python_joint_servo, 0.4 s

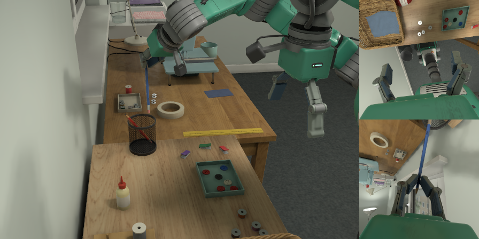R joints 125 26 61 76 -102 -98 -66, 655 -362 1114, 33 -64 -69, 94 31 15, 7. L joints 152 5 45 81 -23 -82 43, 468 76 1163, 0 0 -100, 0 -100 0, 116. Torso joints 233. Base. Camera 791 543 1458, -21 -84 -50, -97 24 2
right.servo_j([2.179, 0.451, 1.068, 1.321, -1.785, -1.713, -1.150])
right.gripper.move(0.007)
left.servo_j([2.661, 0.090, 0.782, 1.412, -0.398, -1.440, 0.754])
left.gripper.move(0.116)
torso.move(0.233)
base.move(0.000, 0.000, 0.000)

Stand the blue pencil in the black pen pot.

right.servo_j([2.160, 0.445, 1.052, 1.336, -1.787, -1.699, -1.120])
right.gripper.move(0.006)
